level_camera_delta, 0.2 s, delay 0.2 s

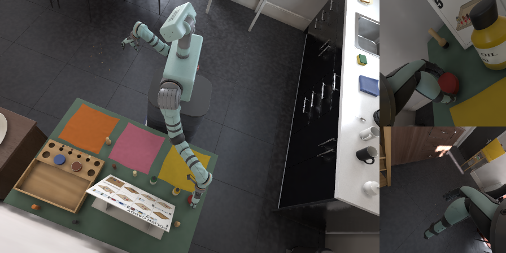R -171 1293 1155, 15 99 -3, -97 16 18, 81, tips 13 -10 103, 18 89 104, 3 90 105. L 282 1392 179, 0 100 0, 15 0 99, 50, tips 13 -7 105, 19 -69 105, 4 -69 105. Base. Camera 2214, 17 89 42, 98 -19 0

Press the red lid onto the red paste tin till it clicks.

R500500500 L500425499500499501485t502472495i499517497m500512498
